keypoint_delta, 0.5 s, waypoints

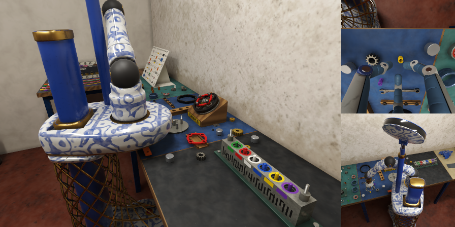R -246 441 1208, 1 100 -1, 16 1 99, 28, tips 0 -22 146, 19 11 146, -19 11 146. Base. Camera 509, -2 41 91, 100 4 0

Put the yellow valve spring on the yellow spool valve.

R497531506500499502500499502t500502500i500500500m501500500 B500500500
